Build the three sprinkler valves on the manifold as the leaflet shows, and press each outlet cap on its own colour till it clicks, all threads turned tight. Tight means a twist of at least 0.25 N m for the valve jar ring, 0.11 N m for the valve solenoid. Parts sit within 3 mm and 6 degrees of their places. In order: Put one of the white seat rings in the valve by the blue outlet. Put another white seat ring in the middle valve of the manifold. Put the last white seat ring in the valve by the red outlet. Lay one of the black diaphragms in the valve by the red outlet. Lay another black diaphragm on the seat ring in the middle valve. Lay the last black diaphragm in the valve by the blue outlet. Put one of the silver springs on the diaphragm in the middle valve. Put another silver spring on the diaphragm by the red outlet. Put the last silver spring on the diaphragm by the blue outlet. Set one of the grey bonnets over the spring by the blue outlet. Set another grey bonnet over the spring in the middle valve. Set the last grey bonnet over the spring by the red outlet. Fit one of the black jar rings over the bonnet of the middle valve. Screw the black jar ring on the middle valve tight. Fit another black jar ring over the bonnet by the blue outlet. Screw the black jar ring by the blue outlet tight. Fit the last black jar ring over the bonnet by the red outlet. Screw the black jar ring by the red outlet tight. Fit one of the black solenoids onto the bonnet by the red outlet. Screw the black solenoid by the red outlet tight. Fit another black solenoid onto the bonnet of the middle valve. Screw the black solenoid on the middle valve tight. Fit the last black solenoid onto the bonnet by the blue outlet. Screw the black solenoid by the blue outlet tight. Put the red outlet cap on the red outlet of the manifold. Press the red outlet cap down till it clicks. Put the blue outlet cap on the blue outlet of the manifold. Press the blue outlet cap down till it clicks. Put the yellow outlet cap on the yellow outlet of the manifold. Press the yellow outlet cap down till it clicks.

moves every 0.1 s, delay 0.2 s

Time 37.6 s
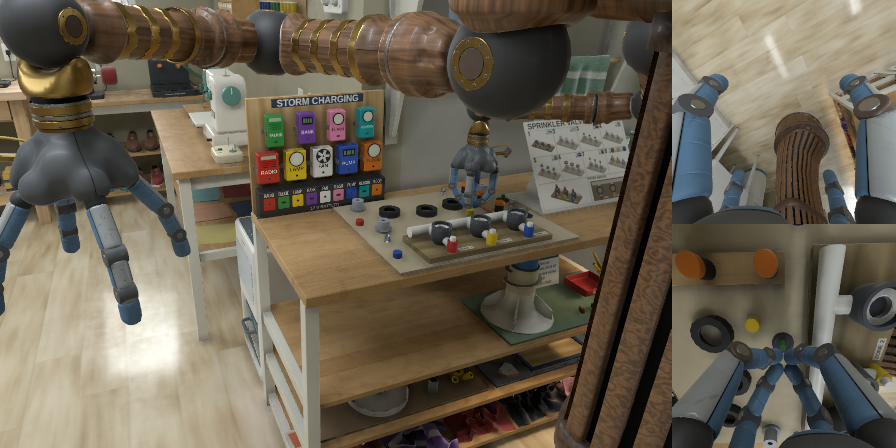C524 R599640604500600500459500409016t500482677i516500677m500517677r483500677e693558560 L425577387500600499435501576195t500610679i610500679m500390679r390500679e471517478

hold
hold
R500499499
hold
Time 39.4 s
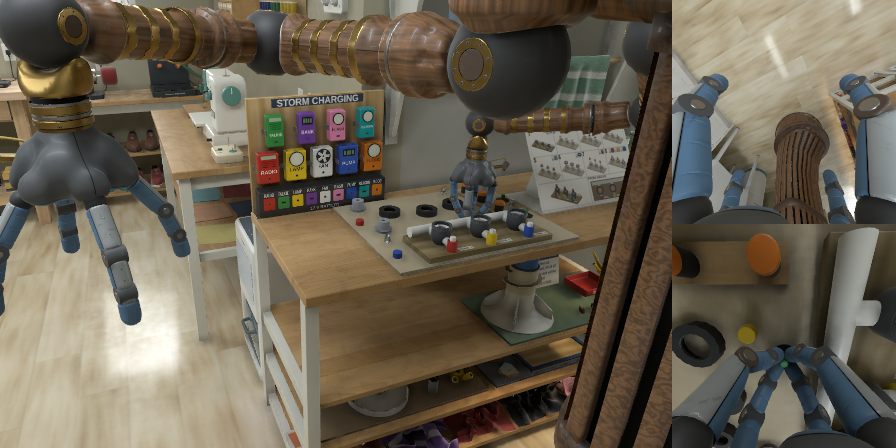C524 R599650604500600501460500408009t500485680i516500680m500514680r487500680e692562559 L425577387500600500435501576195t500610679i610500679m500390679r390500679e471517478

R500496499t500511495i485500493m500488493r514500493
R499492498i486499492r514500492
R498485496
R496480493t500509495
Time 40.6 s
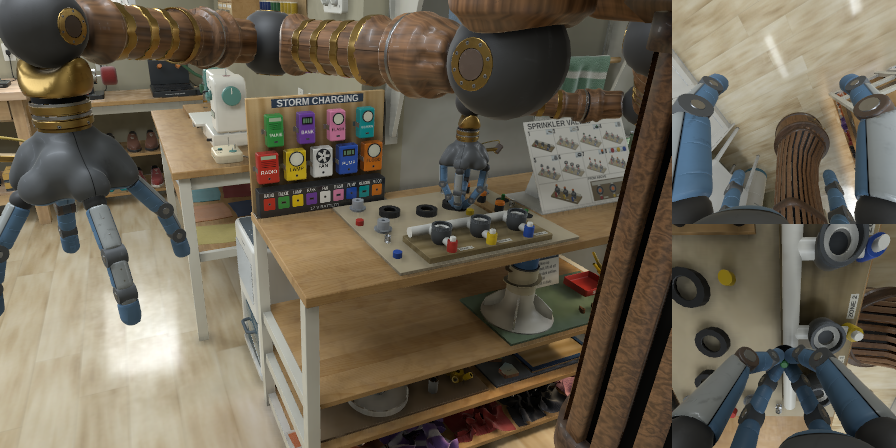C524 R585631583500600501460501408007t500487679i513501680m500514679r487500679e689558563 L425577387500600499435501576195t500610679i610500679m500390679r390500679e471517478

R475493463
R480497470
R486500479m501487493
R491502486
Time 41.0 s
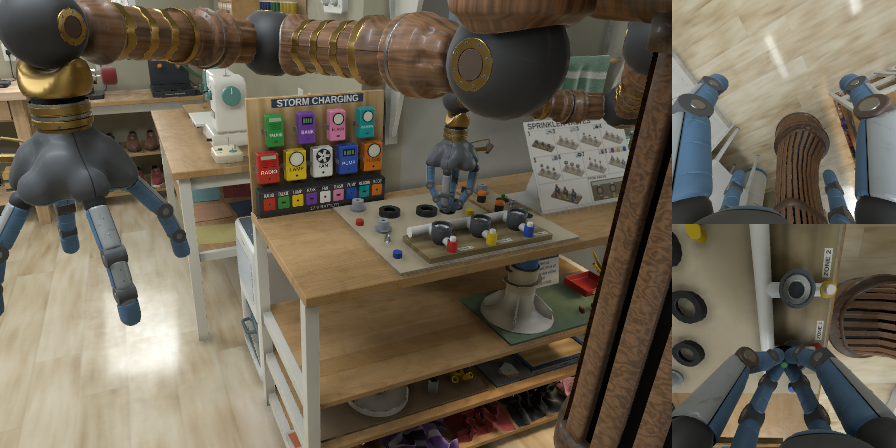C524 R573626566500600501460501408007t500487679i513501680m500514679r487500679e678561567 L425577387500600499435501576195t500610679i610500679m500390679r390500679e471517478

R496501492
R498500496
R499500498
hold
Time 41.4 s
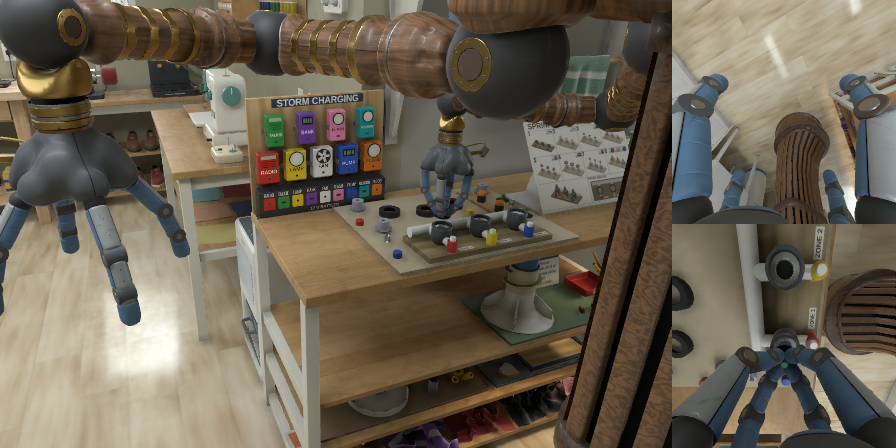C524 R569627561500600501460501408007t500487679i513501680m500514679r487500679e673563568 L425577387500600500435501576195t500610679i610500679m500390679r390500679e471517478

hold
R501499499i486497493r513500493
hold
hold
R502504499
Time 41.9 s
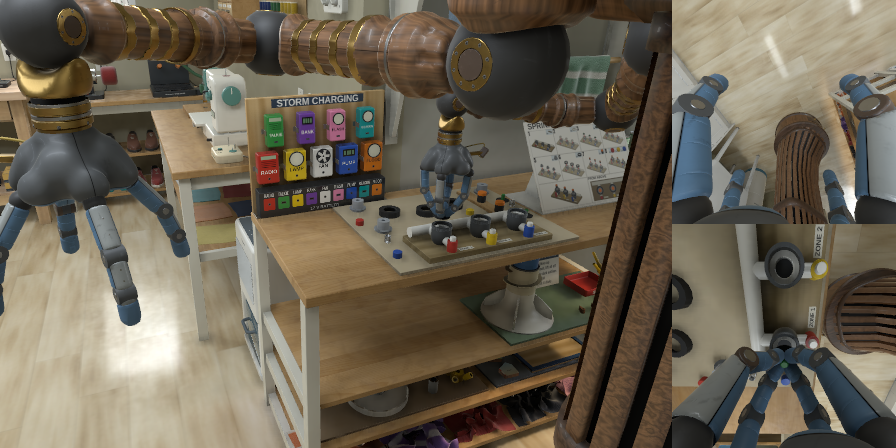C524 R569627560500600500460500408007t500487679i513501680m500514679r487500679e673564568 L425577387500600500435501576195t500610679i610500679m500390679r390500679e471517478

R503509499
R502511499
R501510499
R500508500
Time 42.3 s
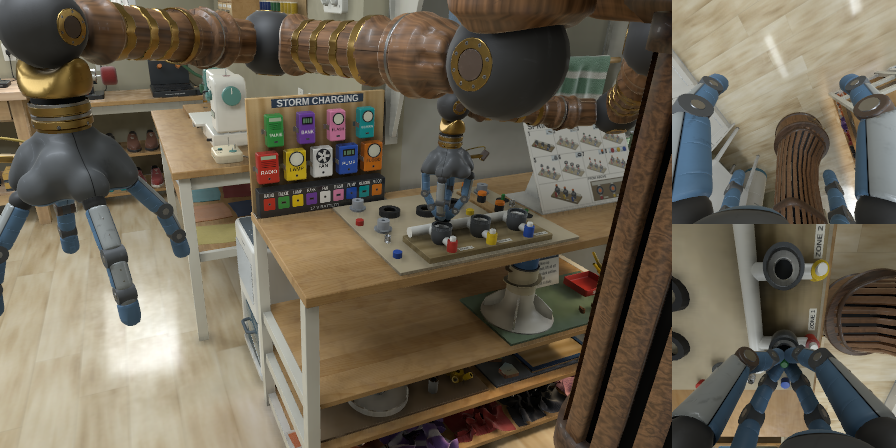C524 R570630560500600500460500408007t500487680i513500680m500513679r487500679e674564567 L425577387500600500435501576195t500610679i610500679m500390679r390500679e471517478

R500507499
R501505499
R501502499
hold
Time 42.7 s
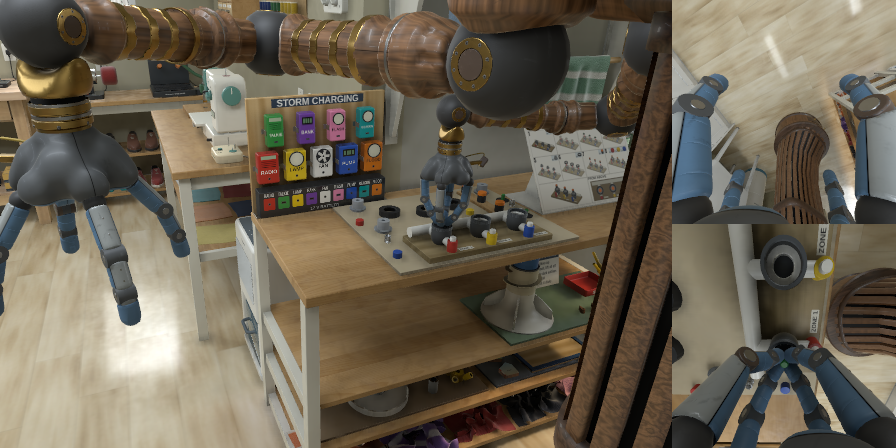C524 R570634560500600500460500408007t500487680i513500680m500513679r487500679e674566566 L425577387500600500435501576195t500610679i610500679m500390679r390500679e471517478

hold
Rt500507496i489498494m501490494r510500495
Rt500502499i496499498m500497498r503500498
Rt500499500i501500500m500501500r499500500
Rt500499500i501500500m500501500r499500500
Rt500498500i502500500m500502500r498500500
Rt500498500i502500500m500502500r498500500
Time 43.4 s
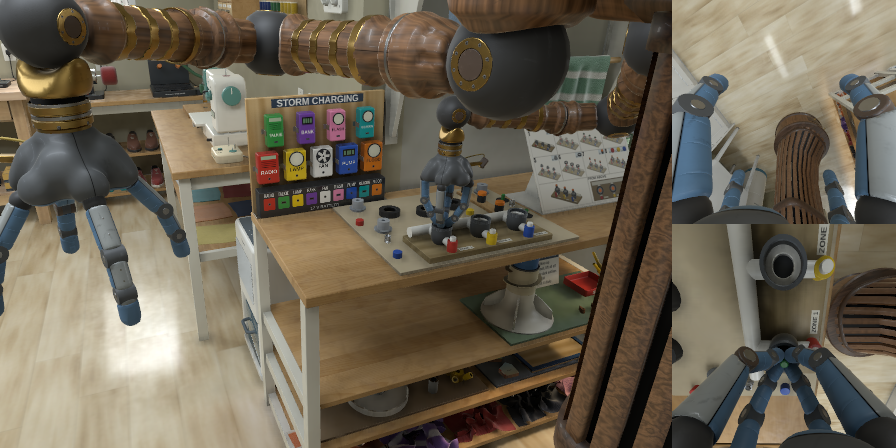C524 R570634560500600500460500408008t500486680i514500680m500514679r487500680e674566566 L425577387500600500435501576195t500610679i610500679m500390679r390500679e471517478

Rt500495499i506500499m500505499r494500499
Rt500495499m500505500
hold
hold
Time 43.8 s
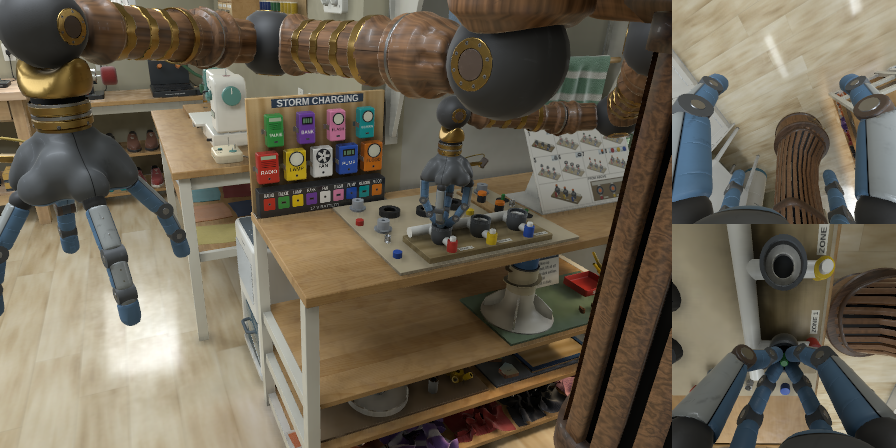C524 R570634560500600500460500408014t500483680i517501680m500517679r484500680e674566566 L425577387500600500435501576195t500610679i610500679m500390679r390500679e471517478

hold
Ri500499500
R501498500
R501493499
R502488500t500498501i501500500m500501500r499500500
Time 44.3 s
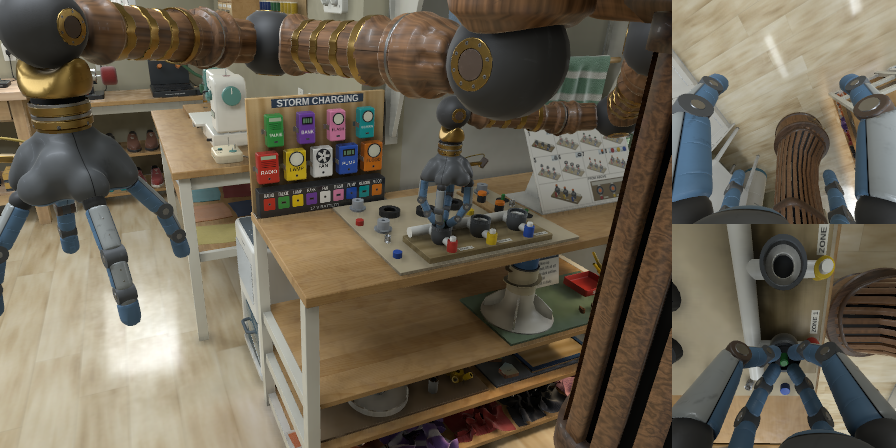C524 R570634560500600500460500408021t500480679i521500679m500521679r479500679e674566566 L425577387500600500435501576195t500610679i610500679m500390679r390500679e471517478

R509486505t500499500
R518485512
R529488520
R539494526
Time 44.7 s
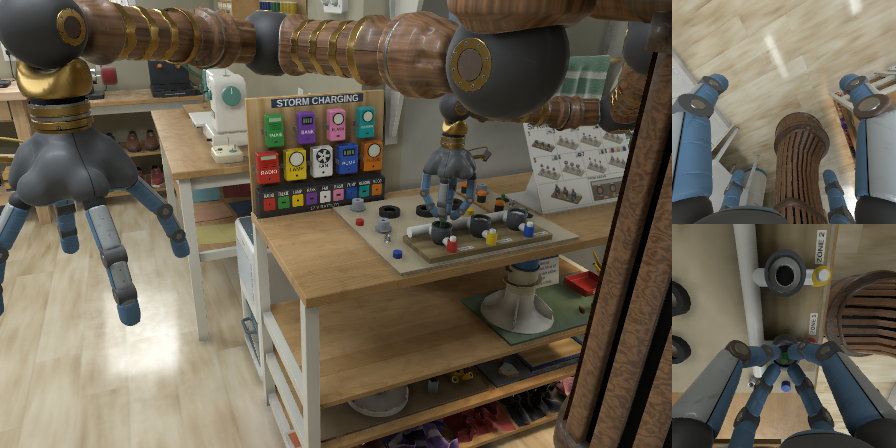C524 R571630562500600501460500408023t500479679i521500679m500521679r479500679e676564567 L425577387500600500435501576195t500610679i610500679m500390679r390500679e471517478

R543498530
R543500530
R543501530
R543503530
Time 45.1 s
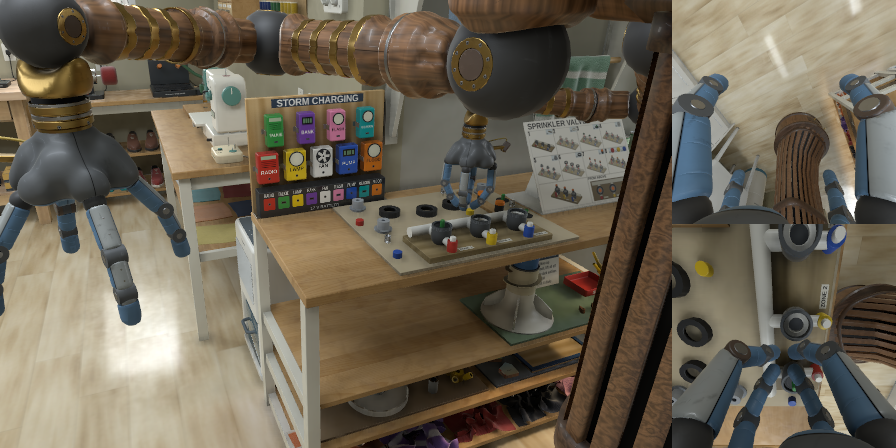C524 R589627575499600500460500408023t500479679i522500679m500522679r478500679e691559561 L425577387500600500435501576195t500610679i610500679m500390679r390500679e471517478

R542504529
R542504529
R542505529e520489487
R542506529
